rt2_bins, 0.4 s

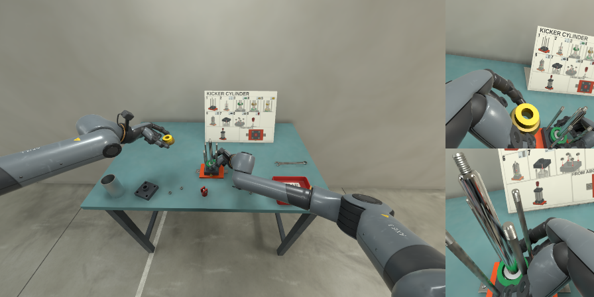R 662 46 63, 8 72 -69, 97 -23 -12, 28, tips 16 14 124, 26 74 125, 6 45 64, -13 42 57. L 610 218 246, 7 -72 -70, -97 -21 11, 25, tips 17 -18 124, 26 -75 125, 6 -45 63, -14 -43 56. Base. Head 0 42. Camera 134 0 635, 74 0 -67, 0 -100 0

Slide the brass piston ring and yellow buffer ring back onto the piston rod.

0 128 126 127 128 128 128 221 128 128 128 128 128 128 128 128 128 128 128 128 128 128 128 128 128 128 228 128 128 128 128 128 128 128 128 128 128 128 128 128 128 128 128 128
